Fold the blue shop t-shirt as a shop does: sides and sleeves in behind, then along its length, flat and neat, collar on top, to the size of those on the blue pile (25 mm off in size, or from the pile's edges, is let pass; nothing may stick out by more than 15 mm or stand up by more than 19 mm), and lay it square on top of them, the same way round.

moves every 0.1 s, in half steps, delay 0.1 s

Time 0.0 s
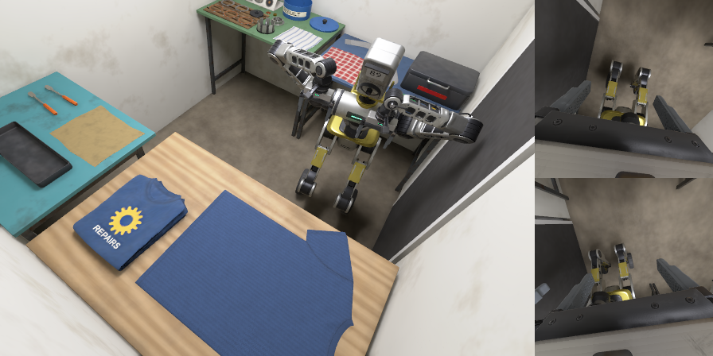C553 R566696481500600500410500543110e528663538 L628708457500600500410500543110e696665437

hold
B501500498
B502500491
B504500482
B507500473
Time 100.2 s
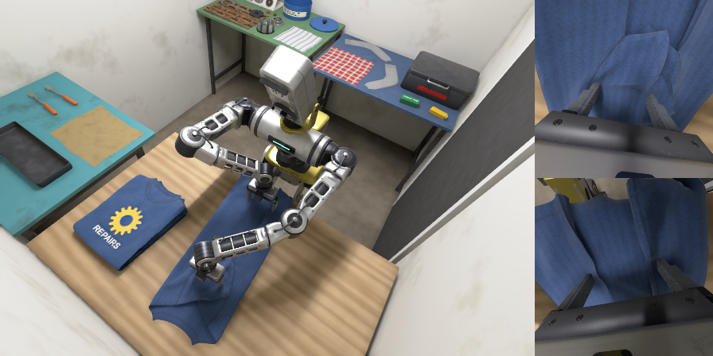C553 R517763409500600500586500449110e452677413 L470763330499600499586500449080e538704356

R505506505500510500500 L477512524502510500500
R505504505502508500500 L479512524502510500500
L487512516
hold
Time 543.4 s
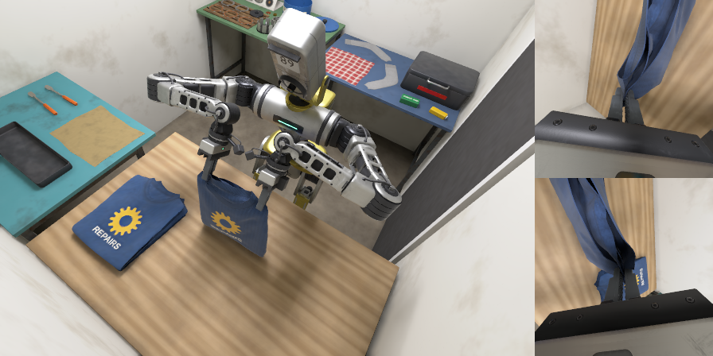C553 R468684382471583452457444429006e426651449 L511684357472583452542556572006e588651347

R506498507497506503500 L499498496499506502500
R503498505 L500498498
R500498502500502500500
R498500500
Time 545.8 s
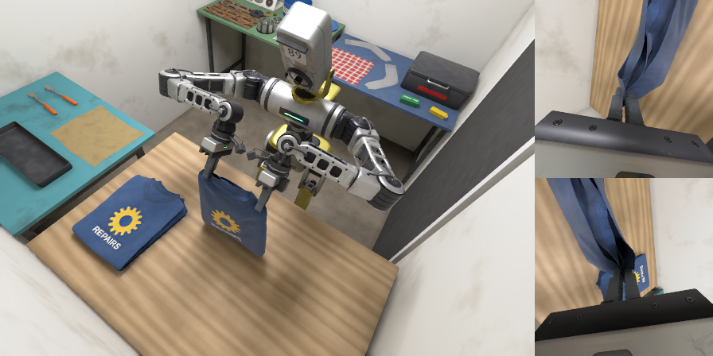C553 R469684384469582452455443432006e434653458 L511684356469582452545557569006e594653357

R487500474 L487500474 B486500499
R487500472 L487500474 B485500498
R484500471 L485500475 B485500498
R483498473500498500500 L485498473 B484500498
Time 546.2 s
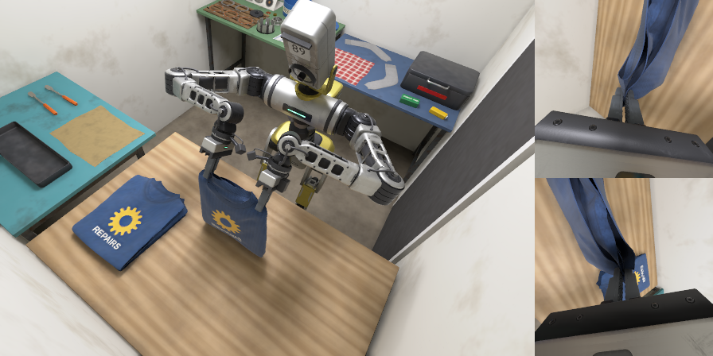C553 R469684383468582453454443432006e437653460 L511684356468582453545557569006e596654361

R484498471 L484498471498498500500 B484500498
R486498470 L486500470 B483500498
R484500469 L486500470 B483500498
R484500469 L486500470 B483500497
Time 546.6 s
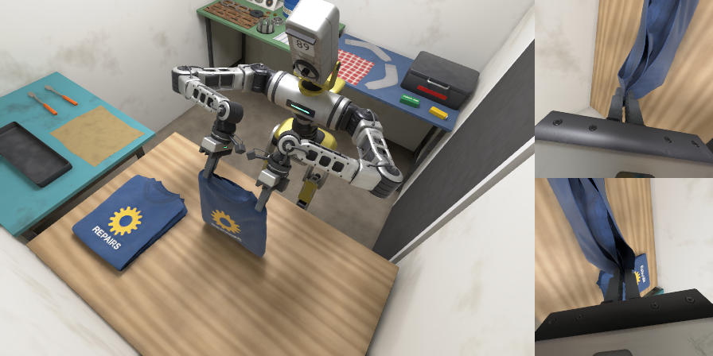C553 R469684384469582453454443431006e443654466 L511684356469582452545557569006e597655369

R484500469498498500500e507494488 L484498471e490494502 B483500497
R484500469 L484500469 B483500498
R484498469 L486498470500498500500 B483500498
R485498467 L486500470500498500500 B483500498
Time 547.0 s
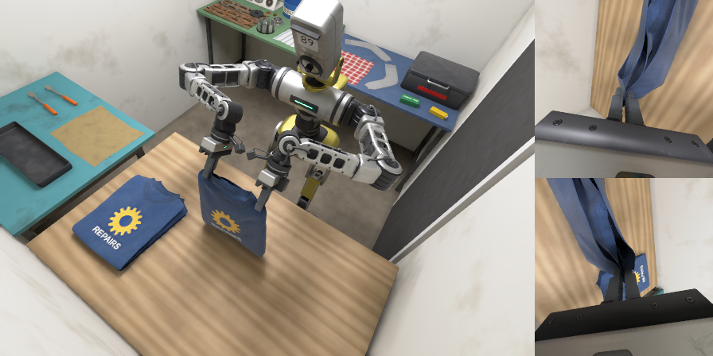C553 R469684384469582452455443432006e447653469 L510684356468582452545557568006e598654373

R484500469 L484500469 B483500498
R484500469500498500500 L484498469 B483500498
R484498469 L486498470 B483500498
R486498470 L487500472 B483500498
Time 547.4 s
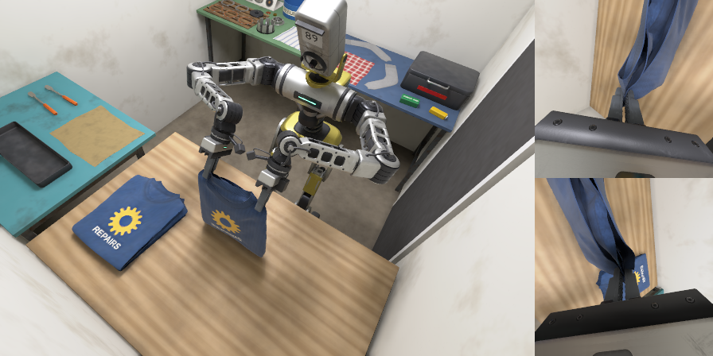C553 R469684383469582453455443431006e455654473 L511684356469582452545557569006e598655381

R484498471 L487500472498498500500 B484500498
R484500471 L486498470 B484500498
R484500471 L484500471 B484500498
R487498472498498500500 L487500474 B485500498
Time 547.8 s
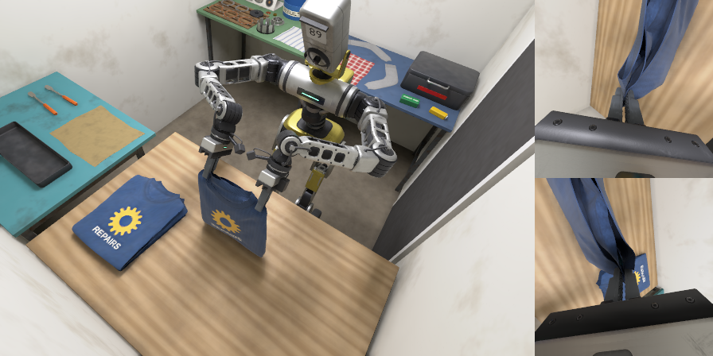C553 R469684383469582453454443431006e461654475 L511684356469582452545557568006e598656388

R487498474 L488498476500498502500 B485500498
R487500474 L488498476 B486500498
R487500474 L488500476 B486500498
R490498476 L490500476 B487500498
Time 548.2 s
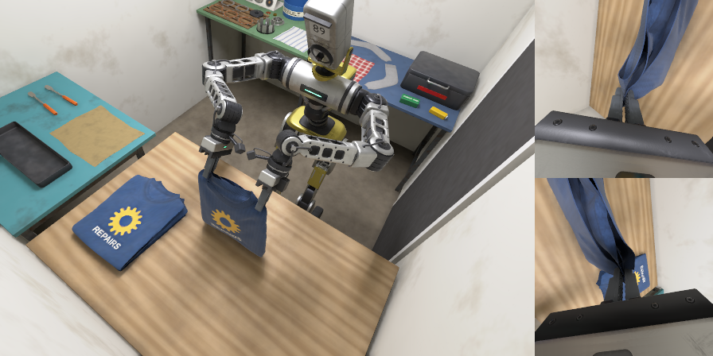C553 R469684384469582452454443432006e467655478 L511684356468582452545557569006e597656394

R488500478 L490500478 B488500499
R490500478500498502500 L491498480 B489500499
R490500478 L491500482 B489500499
R491498482 L492500484 B490500498
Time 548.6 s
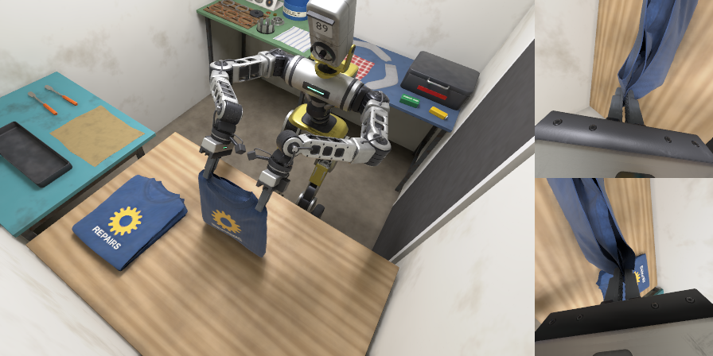C553 R469684383469582453455443431006e472655478 L511684356468582452545557569006e597656397

R490498486 L492498484 B491500498
R492500485 L492498485500498500500 B492500499
R494500485 L495500487 B492500500
R497498486 L497500486 B493500499
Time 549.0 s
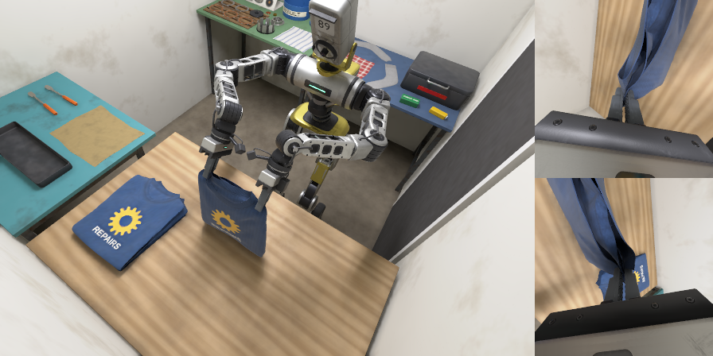C553 R469684383468582453455443431006e477655479 L511684356469582452545557569006e595656402

R495498489498500500500 L495498489498500500500 B494500499
R494500491 L494500493 B495500499
R496500493 L496500493 B496500500
R499498494 L500500494 B497500500
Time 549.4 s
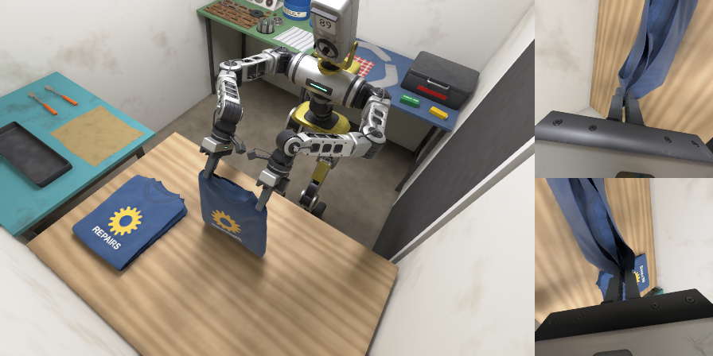C553 R469684384468582452455443432006e480655480 L511684356468582452545557569006e595656405

R499500496 L501498496
R500500498 B499500500
hold
L500500500
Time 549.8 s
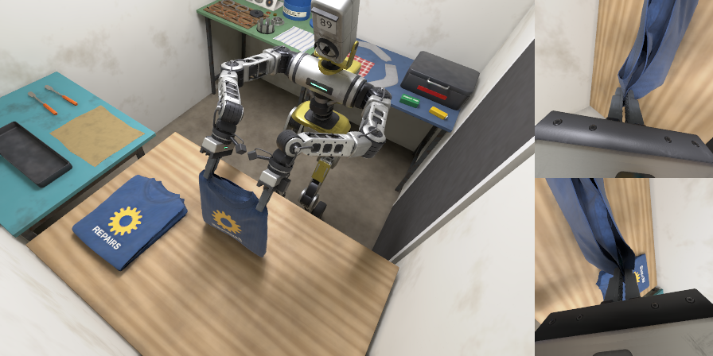C553 R469684383468582452455443432006e482655480 L511684356468582452545557569006e595656406

hold
hold
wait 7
R506498509 L506496509
R510494516502500500500 L512494516501500498500
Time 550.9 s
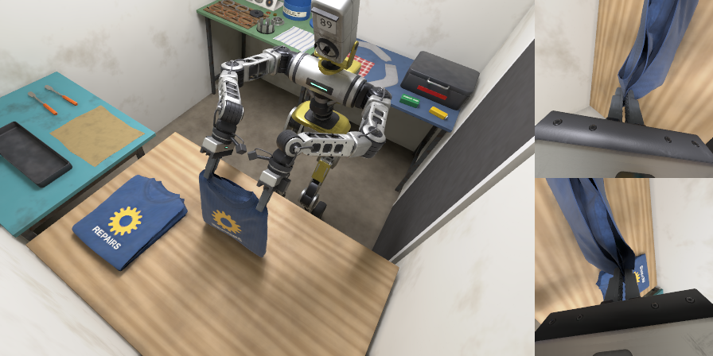C553 R469684383468582452455443432006e482655480 L511684356468582452545557569006e595656406

R513492519 L513492519
R513494519501500498500 L514494521
R516496525503500497500 L516496525502500500500
R522494530503500497500 L521496528503500497500
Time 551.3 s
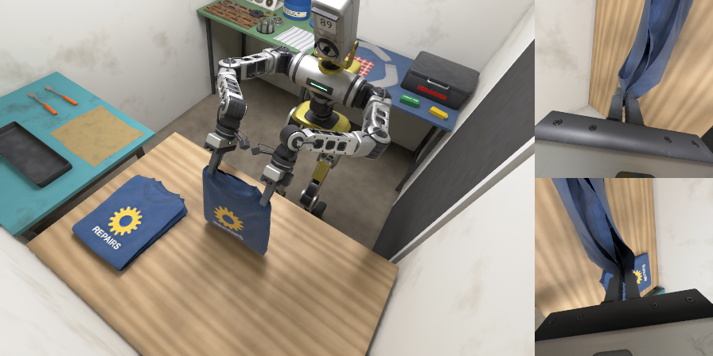C553 R472683388469583453454444431006e479655482 L514683360469583453545556569006e598656405

R524494531503498497500 L522494532505500497500
R522496532503500497500 L522494532505500497500
R522496532505500497500 L522496532
R522496532505500497500 L522496532503500497500
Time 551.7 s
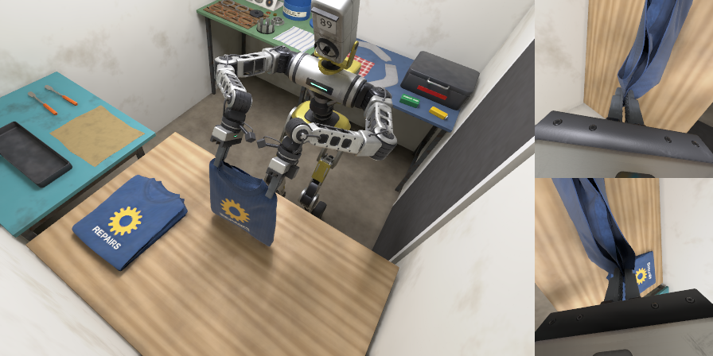C553 R477682395471585455454447429006e476654486 L519682367471585455546553571006e603655403

R523496533503500497500 L523496533505500497500
R523496533503500497500 L523496533
R522496532503500497500 L522496532503500497500
R522496532505500497500e493490514 L524494529503500497500e514490497
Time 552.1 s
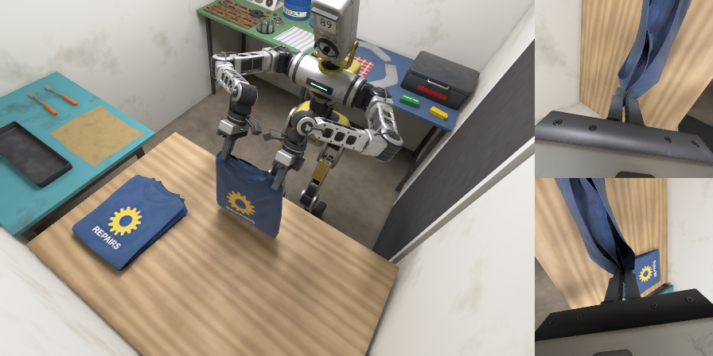C553 R482681402473587458453450428006e473654490 L524681375472586458547551572006e607655402

R522496532 L522496532505500497500e514490499
R522496532503500497500 L524496531505500497500e516492498
R524496531505500497500 L523496533
R522496532 L522496532503500497500
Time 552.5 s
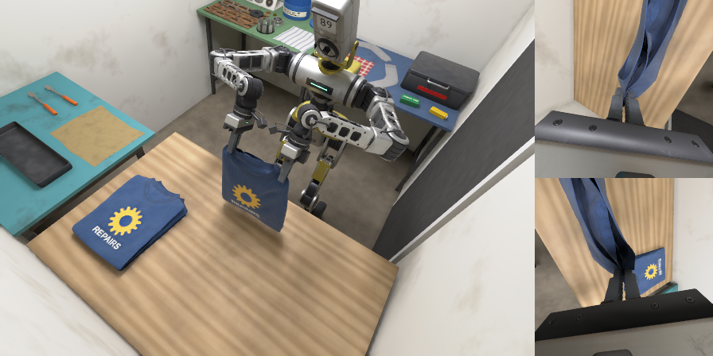C553 R486680409474588460452453426006e471652493 L528680381474588461548547574006e611654402

R516496525503500497500 L516498523
R510498516 L510496516
R509498512 L509498512501500498500
R509498512 L509498512
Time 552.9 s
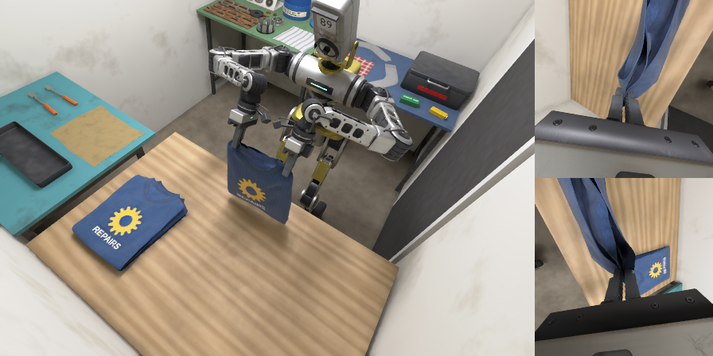C553 R490680414476589462451455425006e470652495 L532679386475589462549546575006e613653401

R509498512502502500500 L507498513502500500500
R507498511 L509498510
R506498507 L506500507
hold
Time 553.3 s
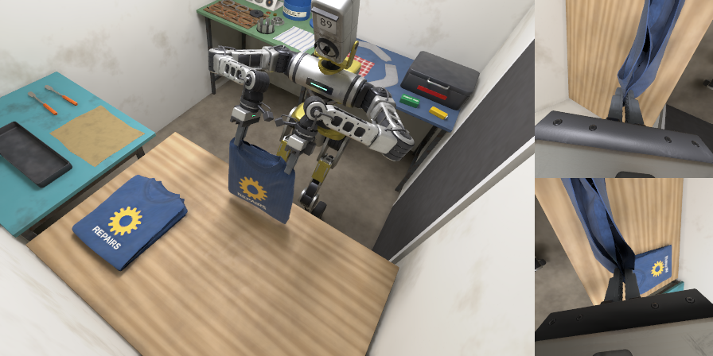C553 R491679416476590463451456425006e469652496 L533679389476590463549544575006e615653401

R500500500
hold
hold
hold
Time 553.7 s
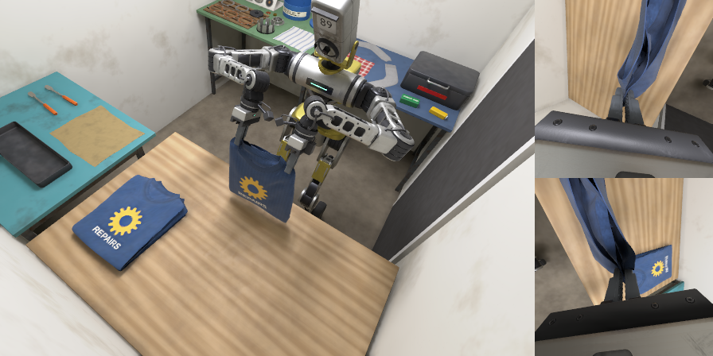C553 R491679416476590463450456425006e469652496 L533679389476590463549544575006e615653401

hold
hold
hold
hold
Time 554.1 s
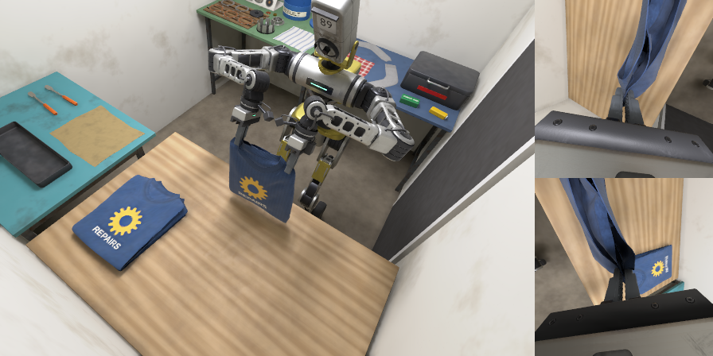C553 R491679416476590463451456425006e469652496 L533679389476590463549544575006e615653401

hold
hold
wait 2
R498490507497500503500 L500490506496502501500
R497482513493500504500 L497482511493502504500
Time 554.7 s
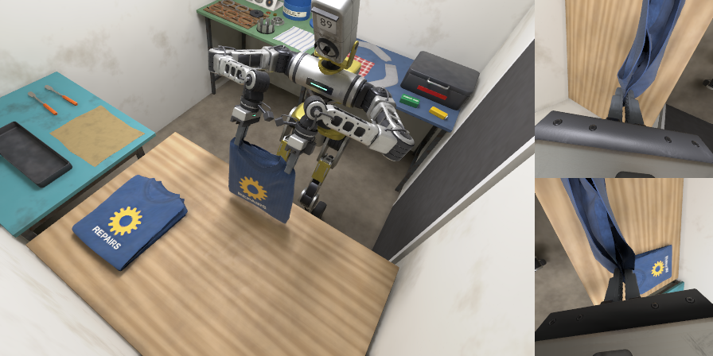C553 R491679417476590463451456425006e469651496 L533679389476590463549545575006e615653401

R496478516491500506500 L496478516491500506500
R494480516491500506500 L494480516491500506500
R493480514491500506500 L495480514491500506500
R495480514491500506500 L495478514491500506500
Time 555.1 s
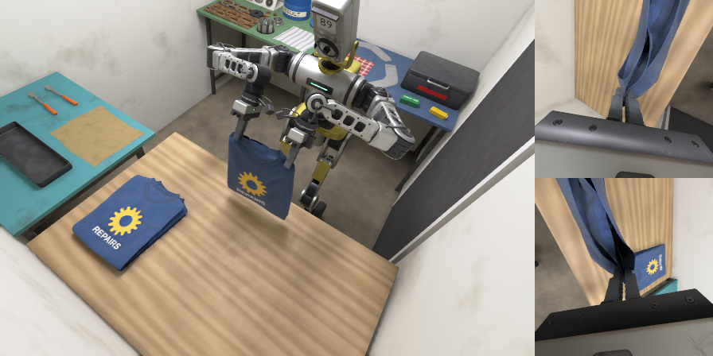C553 R490675420472586457453449428006e467650500 L532675392472586457547551572006e614651402

R495480514491500506500 L495478514491500506500
R496480516491500506500 L495480514491502506500
R496482516491500506500 L495482514491502506500
R497484513491500506500 L497484513491500506500
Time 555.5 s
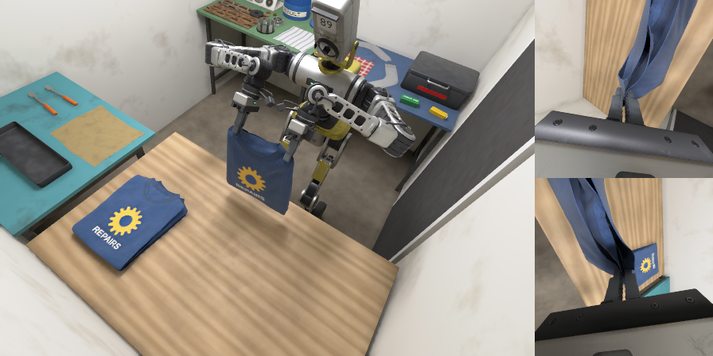C553 R489671423469582452455443431006e465650503 L531671395468582452545557568006e614649402

R497486511491500506500 L497486513491500506500
R497486513493500506500 L495486514491500506500
R497486513493500506500 L495486514493500504500
R495484514493500506500 L497486513493500504500
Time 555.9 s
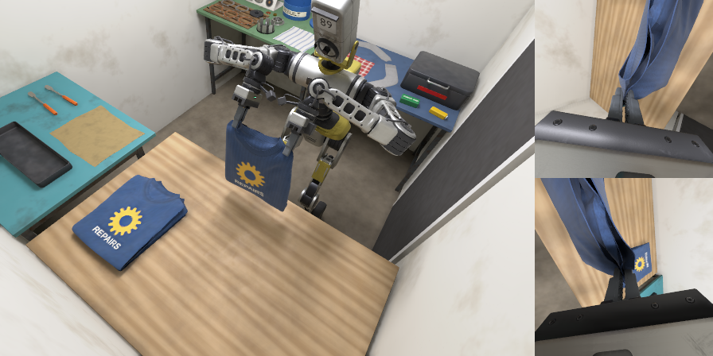C553 R488668425465577447458437435006e464649507 L530668398465577447543564564006e614648403

R497484513493500504500 L497484511493500506500
R497486513493500504500e497492519 L497486511493500506500
R498492507495500503500 L498492509
L500498502498500500500
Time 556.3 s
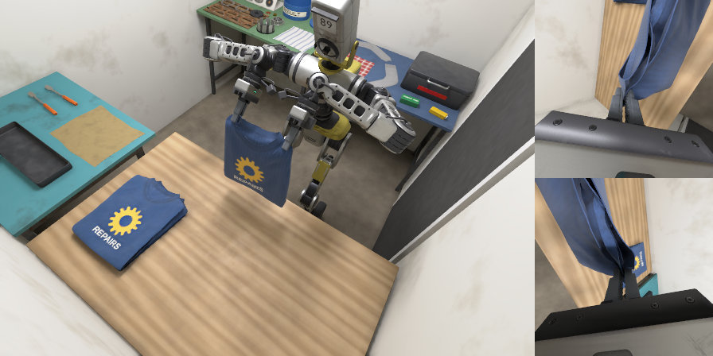C553 R487664428462573442460431439006e463648511 L529664401462573443540569560006e613646404

R500500500
hold
hold
B500500499
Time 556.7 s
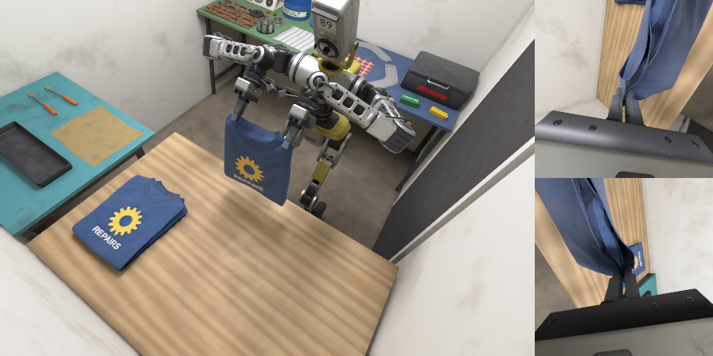C553 R487664428462572442460431439006e463648511 L529664401462573443540569560006e613646404

B500500494
B501500487
B501500479
R498500500 L498500500 B502500471
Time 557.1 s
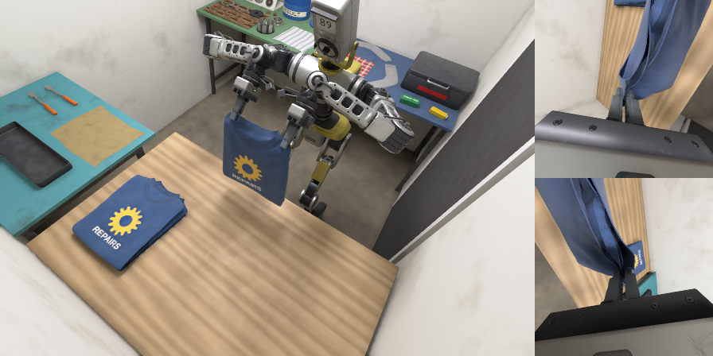C553 R485664431461572443459431440006e462648515 L526664402460573444542569559006e609646402

L499498502 B502500464
R499500502 B502500457
B502500451
B503500445
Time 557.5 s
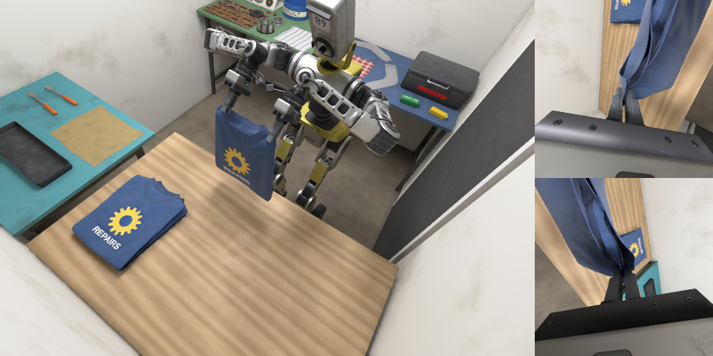C553 R477664440455572447453431445006e462648526 L515664407455573448548569555006e598646400

L498500500 B503500439
B504500433
R499498502500502500500 B504499429
B504499426
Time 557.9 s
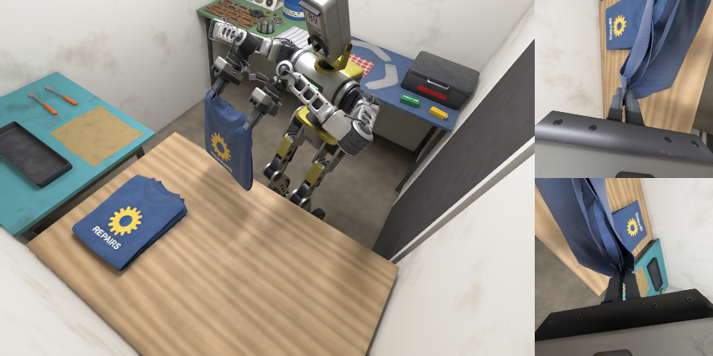C553 R464664460447572456444431454006e466648546 L495664421446573457557569545006e576646398

B504500423
B504500420
B504500418
B504500417
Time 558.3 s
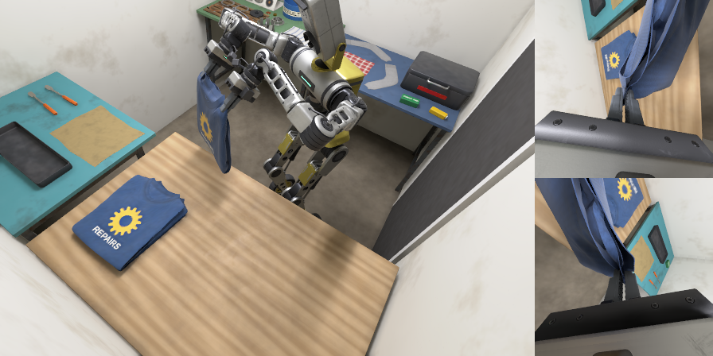C553 R453664488438572471435431469006e475648571 L475664442438573470566569531006e547646402

B504500417
B504499417
B505499419
B505500421
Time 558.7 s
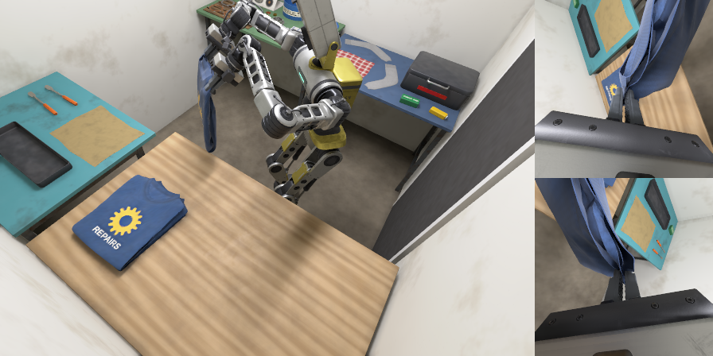C553 R449664520432572487429431486006e491648596 L459664471432573487571569513006e519646413

L500500500500502500500 B504500424
B503500427
B503500431
B503500436
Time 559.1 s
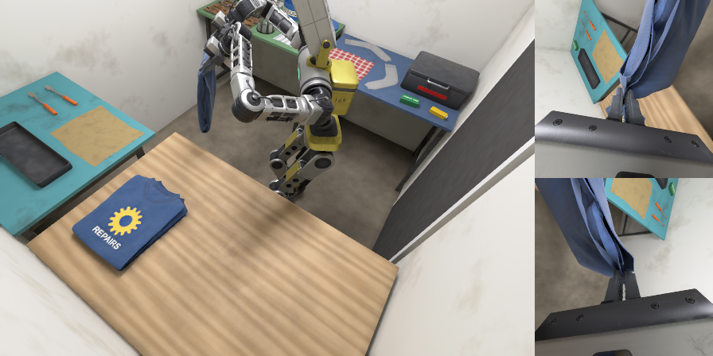C553 R453664550431572503428431503006e511648613 L451664500431573504573569496006e496646429

R500500498 B503500441
B503500447
L501498498 B503500453
Le503492495 B503499460
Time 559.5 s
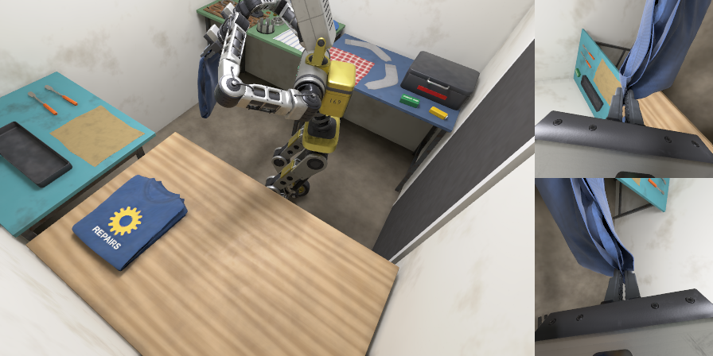C553 R461664572433572516429431516006e530648623 L449664523433573516571569483006e481646445

B502500467
B501500474
R500500498 L500500498 B501500482
R499500496 L500500498 B500500490
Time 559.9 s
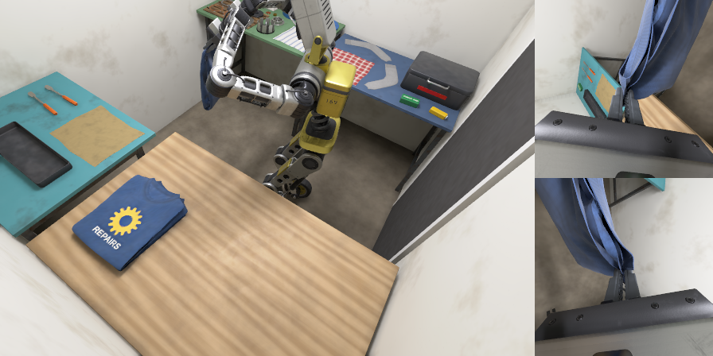C553 R467664584435572523432431524006e541648628 L450664536435573523568569475006e474645455

L500500498 B502500497
B511500500
B525500500
B539500500
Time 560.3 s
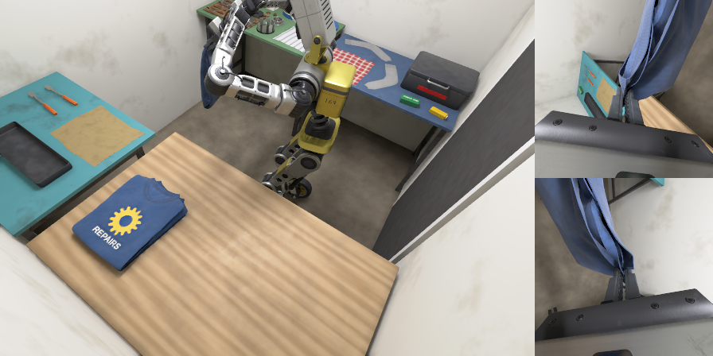C553 R466664586435572524432431525006e538648630 L448664539435572524568569474006e468645458

B550500500
B557500500
B560500500
B559500500
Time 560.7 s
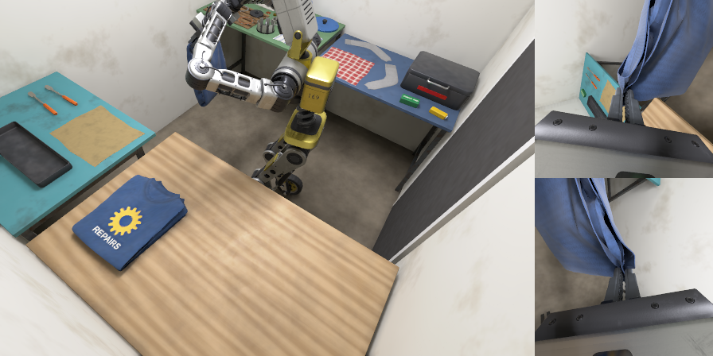C553 R444664594435572524432431525006e515648638 L427664547436573524568569474006e446645467

B554500500
B546500500
B535500500
L504498499500498502500 B522500500
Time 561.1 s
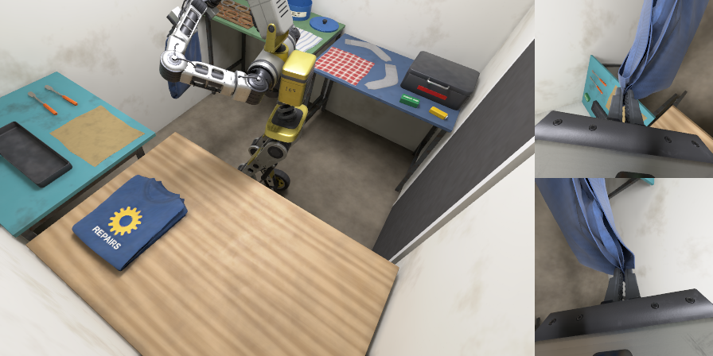C553 R424665601436573524432431525006e499648644 L407664554436573524568569474006e430645473

hold
B501500505
B501500512
B504500520
